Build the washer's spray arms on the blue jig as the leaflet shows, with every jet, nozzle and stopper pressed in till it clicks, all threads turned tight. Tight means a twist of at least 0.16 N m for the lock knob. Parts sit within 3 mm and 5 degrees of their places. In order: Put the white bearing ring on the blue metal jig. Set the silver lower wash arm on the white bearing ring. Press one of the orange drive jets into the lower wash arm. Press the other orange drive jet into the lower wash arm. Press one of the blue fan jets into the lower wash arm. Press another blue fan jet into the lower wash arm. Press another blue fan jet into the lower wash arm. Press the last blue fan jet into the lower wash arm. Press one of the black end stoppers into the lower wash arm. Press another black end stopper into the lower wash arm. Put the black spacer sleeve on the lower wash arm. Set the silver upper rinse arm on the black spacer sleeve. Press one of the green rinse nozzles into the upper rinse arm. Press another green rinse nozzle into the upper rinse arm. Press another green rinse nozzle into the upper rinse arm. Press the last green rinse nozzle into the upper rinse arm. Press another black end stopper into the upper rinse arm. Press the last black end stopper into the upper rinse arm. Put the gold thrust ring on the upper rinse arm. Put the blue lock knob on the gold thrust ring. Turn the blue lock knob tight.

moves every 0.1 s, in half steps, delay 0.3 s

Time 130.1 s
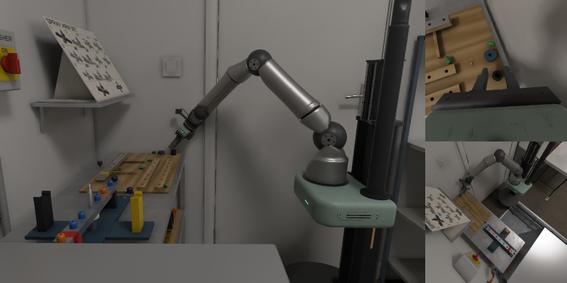C513 R455589603438577517526500597036e547490547

R498526494
R499530496
R500526500
R500524500
R500518500
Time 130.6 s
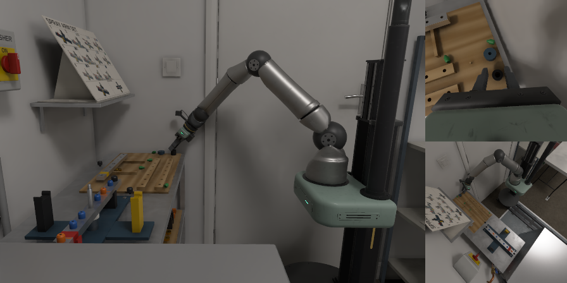C513 R455591603438576517526500596036e547491548

hold
hold
R500500500500500500465
hold
hold
